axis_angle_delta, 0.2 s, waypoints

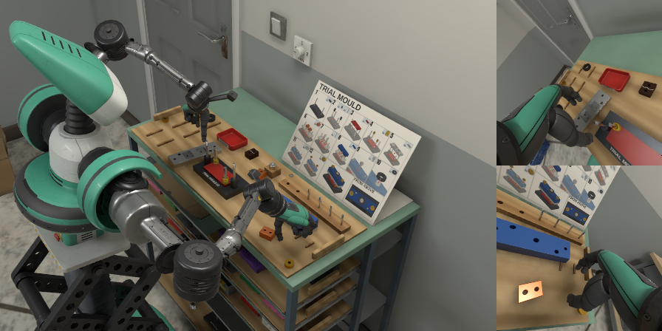R 443 -378 67, 0 0 -100, 94 -35 0, 53, tips 15 13 124, 24 81 125, 6 81 125, -10 40 66, -22 39 60. L 464 94 155, 0 1 -100, -44 -90 0, 69, tips 15 -5 125, 24 -89 126, 6 -88 125, -10 -40 66, -21 -38 58. Base. Camera -306 -1141 1121, 49 63 -61, 79 -61 0

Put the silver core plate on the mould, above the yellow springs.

right position: 0.0 0.1 0.0; rotation: -0.03 0.80 0.60 0.4; gripper: 5.3; thumb: 0.0 0.0 0.0; index: 0.0 0.0 0.0; middle: 0.0 0.0 0.0; ring: 0.1 0.0 0.0; little: 0.0 0.0 0.0
left position: 0.4 4.4 -3.1; rotation: 0.00 0.00 1.00 11.9; gripper: 6.9; thumb: 0.0 0.1 0.0; index: 0.0 0.1 0.0; middle: 0.0 0.1 0.0; ring: 0.0 0.0 0.0; little: 0.0 0.0 0.1
base: 0.0 0.0 0.0
